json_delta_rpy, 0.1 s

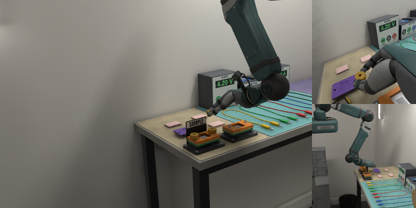R 447 44 78, 59 56 -58, 69 -72 0, 10, tips 16 30 124, 15 64 125, 7 45 63. Camera -325 759 430, 80 -52 -29, -56 -82 -8

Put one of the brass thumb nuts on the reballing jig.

{"arm": {"position": {"x": -20.6, "y": -5.1, "z": -0.7}, "rotation": {"roll": 0.2, "pitch": 0.4, "yaw": -1.3}, "grip": 0.00}}
